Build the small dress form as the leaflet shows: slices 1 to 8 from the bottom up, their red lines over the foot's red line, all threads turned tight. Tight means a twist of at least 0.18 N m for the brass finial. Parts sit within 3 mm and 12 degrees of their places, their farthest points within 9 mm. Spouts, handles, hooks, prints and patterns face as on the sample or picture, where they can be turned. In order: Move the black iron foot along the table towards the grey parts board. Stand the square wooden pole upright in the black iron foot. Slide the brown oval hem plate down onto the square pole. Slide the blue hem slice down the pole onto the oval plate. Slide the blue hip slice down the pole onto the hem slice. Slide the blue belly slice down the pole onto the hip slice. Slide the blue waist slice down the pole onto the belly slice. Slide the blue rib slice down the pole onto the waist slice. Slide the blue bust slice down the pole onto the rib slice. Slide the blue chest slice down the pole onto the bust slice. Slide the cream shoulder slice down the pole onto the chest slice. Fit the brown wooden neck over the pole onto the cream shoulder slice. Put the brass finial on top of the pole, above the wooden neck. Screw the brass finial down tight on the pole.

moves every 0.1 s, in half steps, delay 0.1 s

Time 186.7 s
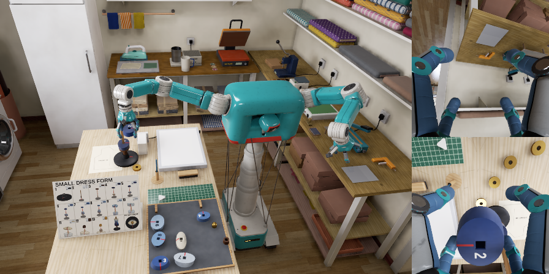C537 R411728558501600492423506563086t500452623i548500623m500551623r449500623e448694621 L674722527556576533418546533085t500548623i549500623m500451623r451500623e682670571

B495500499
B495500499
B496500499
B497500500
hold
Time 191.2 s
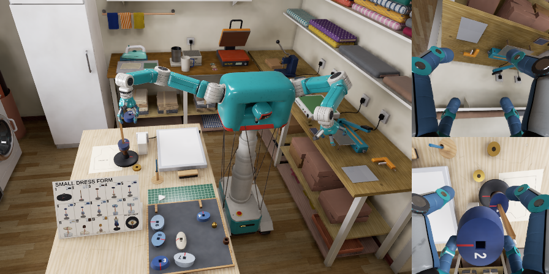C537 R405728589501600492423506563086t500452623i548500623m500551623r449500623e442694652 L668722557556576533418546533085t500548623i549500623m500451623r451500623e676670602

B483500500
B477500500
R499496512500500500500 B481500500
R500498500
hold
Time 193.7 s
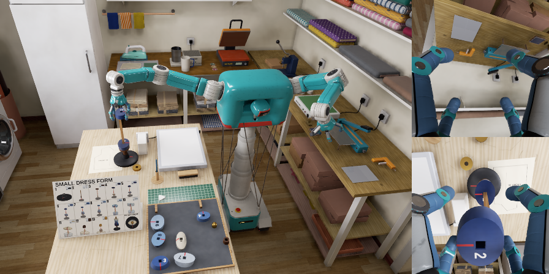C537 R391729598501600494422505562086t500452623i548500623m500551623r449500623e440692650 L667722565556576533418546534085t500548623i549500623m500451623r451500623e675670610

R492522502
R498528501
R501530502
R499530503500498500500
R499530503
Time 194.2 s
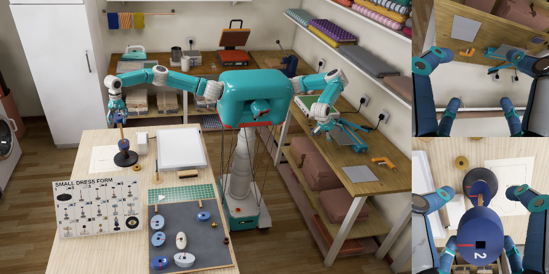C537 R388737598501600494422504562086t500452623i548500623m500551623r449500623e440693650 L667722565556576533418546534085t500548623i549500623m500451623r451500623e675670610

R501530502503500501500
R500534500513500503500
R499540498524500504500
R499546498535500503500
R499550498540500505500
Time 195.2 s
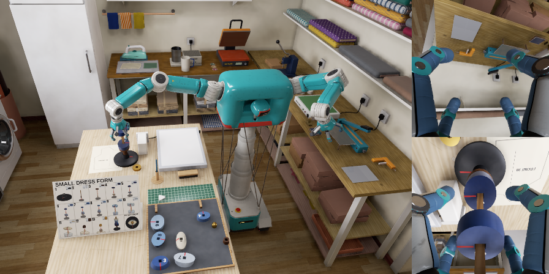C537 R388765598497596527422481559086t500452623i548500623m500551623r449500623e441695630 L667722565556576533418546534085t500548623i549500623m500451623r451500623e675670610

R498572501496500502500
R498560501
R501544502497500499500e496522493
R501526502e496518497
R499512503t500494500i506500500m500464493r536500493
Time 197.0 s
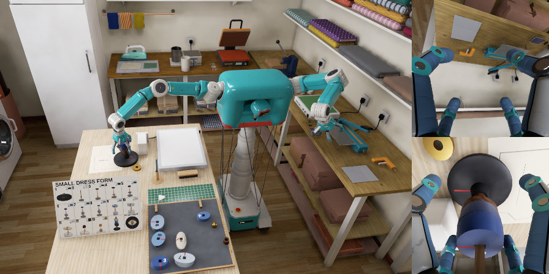C537 R388782598497597525422482560106t500435623i565500623m500554626r445500626e441700626 L667723565556576533418546534085t500548623i549500623m500451623r451500623e675670610

Rm500505498r497500499
Rm500506498r496500499
Rm500508498r495500499
Rm500507498r493500498
Rm500505499r494500498
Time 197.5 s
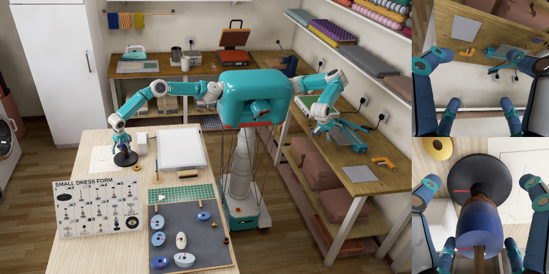C537 R388782598497597525422482560113t500435623i565500623m500561624r441500625e441700626 L667722565556576533418546534085t500548623i549500623m500451623r451500623e675670610

Rr495500499
hold
hold
hold
R500486496
R504472485
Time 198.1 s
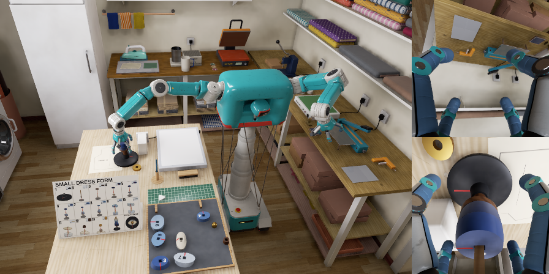C537 R388781598497597525422482559117t500434623i565500623m500565623r434500623e441700626 L667722565556576533418546534085t500548623i549500623m500451623r451500623e675670610

R514458471498494501500
R530450456493484499500t500506500i497500500m500496500r504500500
R556456441487464496500i496500500m500495500
R579466429481448494500i496500500r504500500
R593472422478440491500t500499500i499500500m500499500r501500500
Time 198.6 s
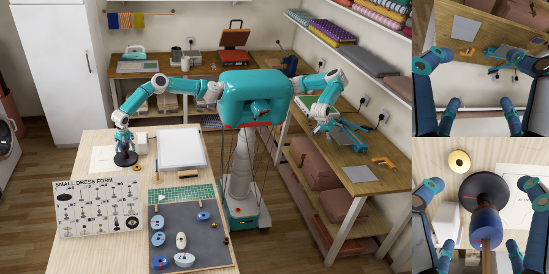C537 R399771584495599515409489540108t500440623i562500624m500561623r438500623e441694632 L667722565556576533418546534085t500548623i549500623m500451623r451500623e675670610

R596474423476436487500t500503501i494500501m500493501r507500501
R595476426477436485500t500501500i498500500m500499500r502500500
R592476429480436483500t500503501i495500501m500494501r505500501
R591474428483436479500t500498500i502500500m500501500r498500500
R587474428487436478500t500499500i501500499m500502500r498500499
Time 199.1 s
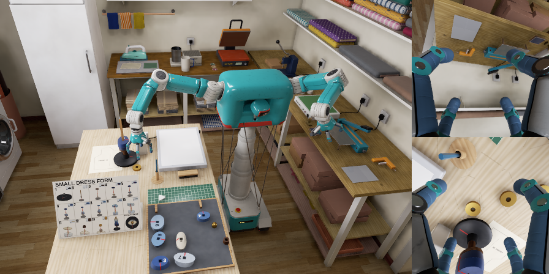C537 R424765564507600496402506483102t500441624i558500624m500557624r442500624e442692633 L667722565556576533418546534085t500548623i549500623m500451623r451500623e675670610

R585476429488436477500i502500499
R582476430490436476500
R574478434492440475500
R564480441496446478500e529510419
R547484456498460483500
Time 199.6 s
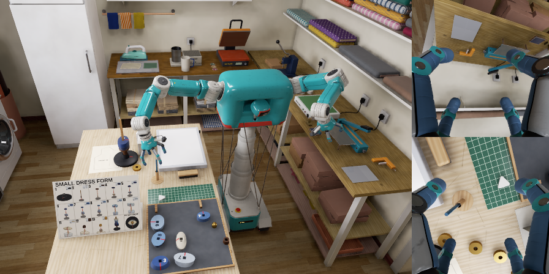C537 R446760546531595500430523433105t500440623i560500623m500559624r440500623e447695615 L667722565556576533418546534085t500548623i549500623m500451623r451500623e675670610

R529486472499474489500
R513494489500488496500
hold
hold
hold
hold
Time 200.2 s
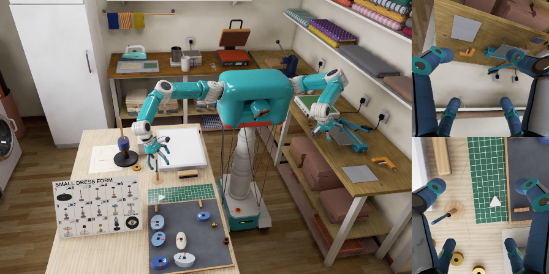C537 R450758542535594503439526425105t500440623i560500623m500559624r440500623e449696609 L667722565556576533418546534085t500548623i549500623m500451623r451500623e675670610

hold
R497498504
hold
hold
hold
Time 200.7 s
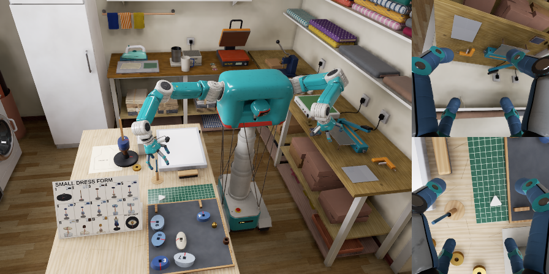C537 R450758542535594503439526425105t500440623i560500623m500559624r440500623e449696609 L667722565556576533418546534085t500548623i549500623m500451623r451500623e675670610

B502500500
B508500500
B517500500
B526500500
B535500500
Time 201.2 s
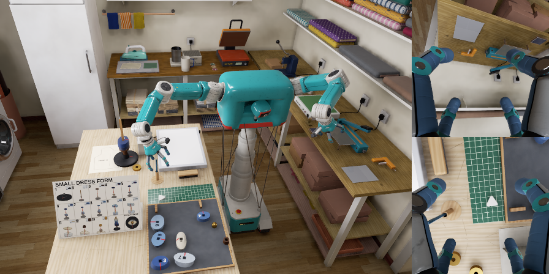C537 R451758536535594503439525425105t500440623i560500623m500559624r440500623e451696603 L668722559556576533418546533085t500548623i549500623m500451623r451500623e676670603

B543500500
B550500500
B557500500
B563500500
B566500500
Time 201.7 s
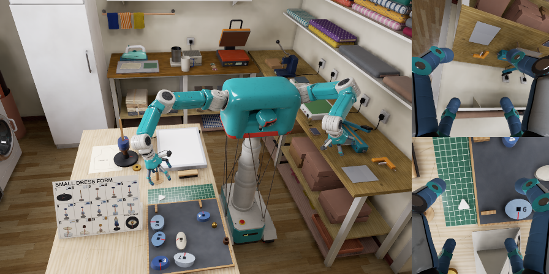C537 R456758508535594503439526425105t500440623i560500623m500559624r440500623e456696575 L673722531556576533418546534085t500548623i549500623m500451623r451500623e681670576

B569500500
B570500500
B571500500
B570500500
B567500500
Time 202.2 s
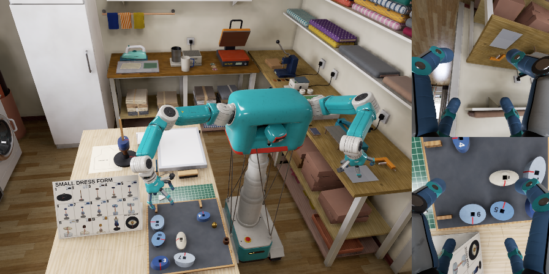C537 R462758475535594503439526425105t500440623i560500623m500559624r440500623e461696546 L679723498556576533418546534085t500548623i549500623m500451623r451500623e686670546

B564500500
B558500500
B552500500
B545500500
B538500500
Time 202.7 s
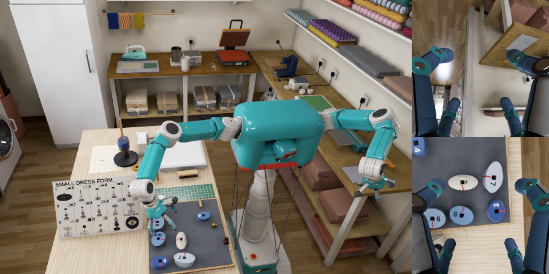C537 R467759444535594503439526425105t500440623i560500623m500559624r440500623e467696514 L685723467556576533418546534085t500548623i549500623m500451623r451500623e692670514

B529500500
B520500500
B510500500
hold
hold
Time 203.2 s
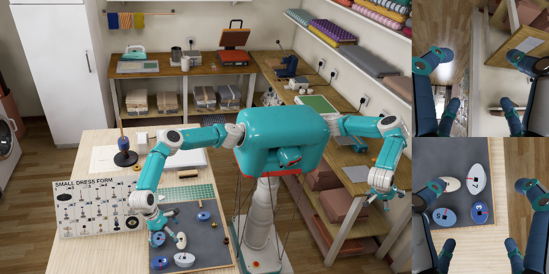C537 R469758433535594503439526425105t500440623i560500623m500559624r440500623e469696500 L687722456556576533418546534085t500548623i549500623m500451623r451500623e695670501

hold
hold
R498516501
R498538505500498500500
R498572505500494500500
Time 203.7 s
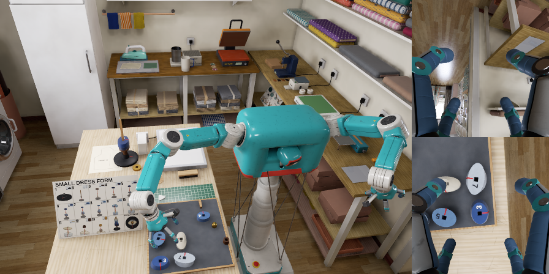C537 R469762433535594504439526425105t500440623i560500623m500559624r440500623e469697500 L687722456556576533418546534085t500548623i549500623m500451623r451500623e695670501

R499602503500492500500
R497618504500492500500
R496612504498492501500
R497584504498494501500
R499552503e511526481
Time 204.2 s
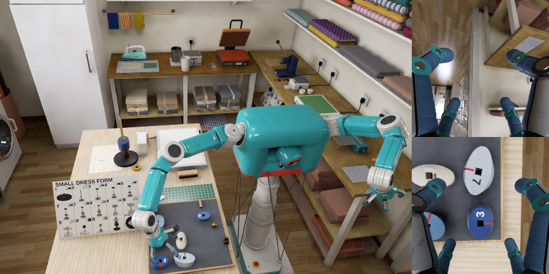C537 R468790434535594506445526421105t500440623i560500623m500559624r440500623e471710494 L686722456556576533418546534085t500548623i549500623m500451623r451500623e695670501

R501522502
R500504500
R499498503
hold
R499498503
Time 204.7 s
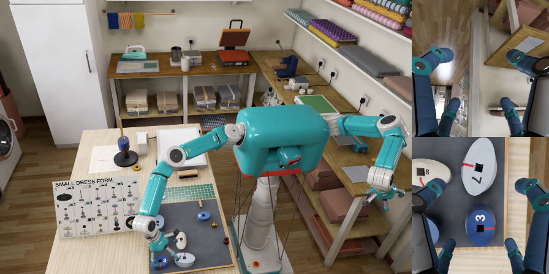C537 R468793434535594506445525420105t500440623i560500623m500559624r440500623e472711492 L687722456556576533418546534085t500548623i549500623m500451623r451500623e695670501

R501508502
R501522502500498500500
R501536502
R499546503
R501542502
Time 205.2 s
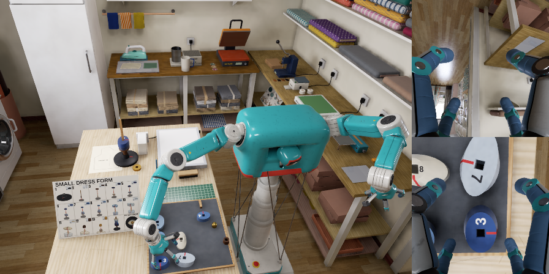C537 R469801434535594507446526420105t500440623i560500623m500559624r440500623e473716490 L687722456556576533418546534085t500548623i549500623m500451623r451500623e695670501

R499532503t500505500i496500500m500497500r505500500
R499520503t500513500i488500500m500490500r512500500
R500510500m500489500r512500500
Ri489500500m500490500r512500500
Rt500503500i490500500m500489500r505500500
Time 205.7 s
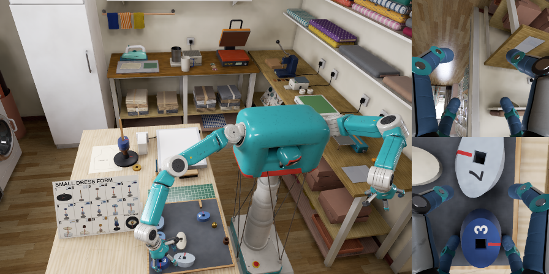C537 R469807434535594506446526420084t500452623i549500623m500550624r452500623e474721489 L687722456556576533418546534085t500548623i549500623m500451623r451500623e695670501

R499496503t500503500i495500500m500501500r500500501
Rt500505500i495500500r499500500
Rt500496500m500497500r504500500
Rt500499500i492500499m500489499r511500499
Rt500503499i486500497m500483498r517500498
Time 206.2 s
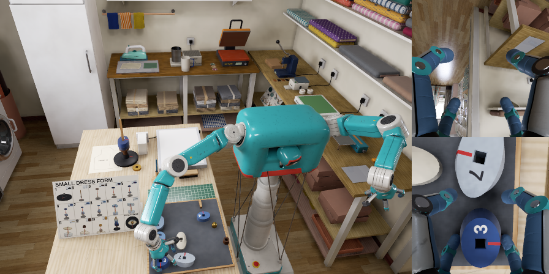C537 R468807434535594506446525420082t500453624i540500623m500548624r453500623e474721489 L687722456556576533418546534085t500548623i549500623m500451623r451500623e695670501

Rt500508499i485500497m500481497r519500497
hold
Ri495500499
R500498500t500499500i513500502m500494500r505500500
R502496499i515500503m500493500r506500500
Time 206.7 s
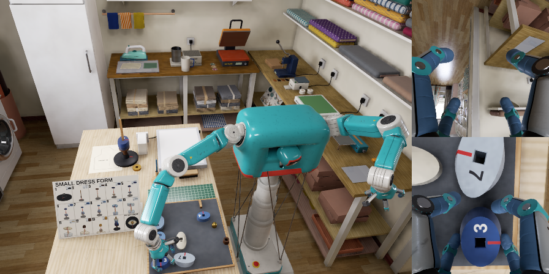C537 R468807434535594506446525420073t500460623i529500621m500547623r454500623e474721489 L687722456556576533418546534085t500548623i549500623m500451623r451500623e695670501

Rm500492500r507500500
Rm500490500r508500500
Ri502500500m500489499r510500500
Rm500488499r511500500
R499492503m500488499r512500500
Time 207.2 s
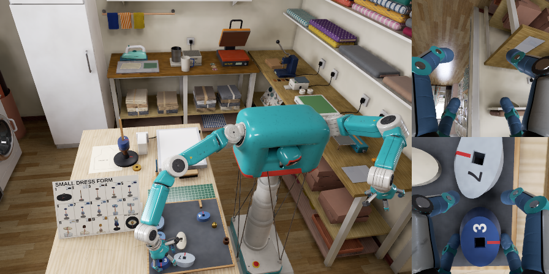C537 R469806434535594506446526420074t500459623i541500623m500546624r453500624e474721489 L687722456556576533418546534085t500548623i549500623m500451623r451500623e695670501

R499484503m500487499r513500499
R499466503m500486498r514500498
R499444503m500485498r515500498
R495426512500492500500m500484498r515500498
R486418529500482500500m500483497r516500497
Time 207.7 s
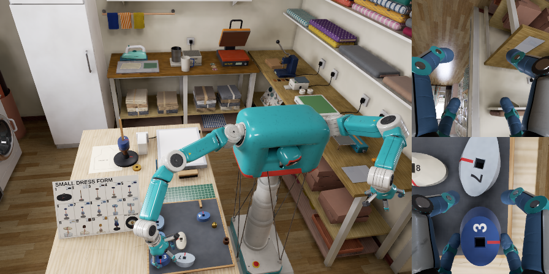C537 R468796435534594507447526419074t500459623i541500623m500546624r454500624e472713492 L687722456556576533418546534085t500548623i549500623m500451623r451500623e695670501

R473414549500470500500r517500497
R461410569500460500500m500482497r518500497
R452406580499452498500m500481497r519500497
R449408586502448499500m500480497
R447410587502446499500m500479496r520500496
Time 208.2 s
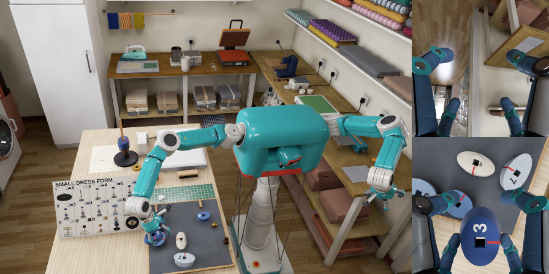C537 R457773453530593519481526405074t500459623i541500623m500546623r454500623e465700507 L687722456556576533418546534085t500548623i549500623m500451623r451500623e695670501

R446408585500446500500m500478496r521500496
R445408583500446500500r522500496
R444408581500446500500m500477495r523500495
R443408582500446500500m500476495
R443408582500446500500m500475495r524500495
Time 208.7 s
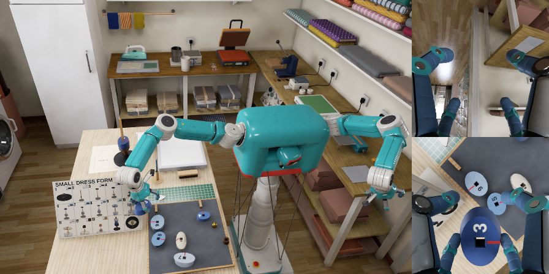C537 R442748475517593531529525408074t500459623i541500623m500546623r454500623e461691525 L687722456556576533418546534085t500548623i549500623m500451623r451500623e695670501

R442408580502446499500m500474494r525500494
R440408577503446501500r526500494
R445416570501450502500m500473494
R455430558500458500500m500472493r527500493e508476534
R462440550500464500500m500471493r528500493e512468525
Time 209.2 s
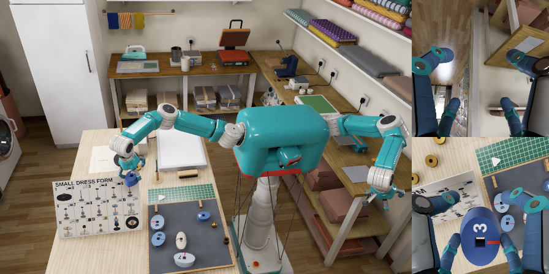C537 R427726494502593536566526430074t500459623i541500623m500546623r454500623e462686537 L687722456556576533418546534085t500548623i549500623m500451623r451500623e695670501

R470452539500472500500m500470492r529500493e512472519
R478464527500480500500e508482512
R486478516500488500500m500469491r530500492
R495490507m500468491r531500492
Rm500467491
